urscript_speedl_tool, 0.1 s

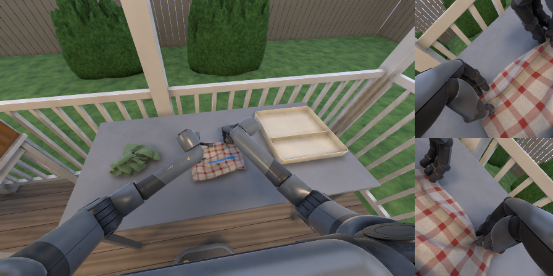R 105 645 522, -1 100 1, -43 -1 90, 0, tips 15 37 124, 24 49 125, 6 52 127, -13 48 121. L -58 646 479, 1 100 2, 2 2 -100, 27, tips 17 -25 124, 25 -69 125, 6 -69 125, -15 -69 121. Base. Head -8 50. Camera 1477, 0 77 64, 100 0 0

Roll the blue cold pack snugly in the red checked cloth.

speedl(in_tool([0.000, 0.000, 0.000, 0.00, 0.00, 0.00]), a=5) # right
rq_move(255) # right
set_thumb([0.000, 0.000, 0.000]) # right
set_index([0.000, 0.000, 0.000]) # right
set_middle([0.000, 0.000, 0.000]) # right
set_ring([0.000, 0.000, 0.000]) # right
speedl(in_tool([0.000, 0.011, 0.033, 0.00, 0.00, 0.00]), a=5) # left
rq_move(170) # left
set_thumb([0.000, 0.019, 0.000]) # left
set_index([0.000, -0.012, 0.000]) # left
set_middle([0.000, -0.011, 0.000]) # left
set_ring([0.001, -0.021, -0.001]) # left
set_base([0.000, 0.000, 0.00])
set_head([0.00, 0.00])
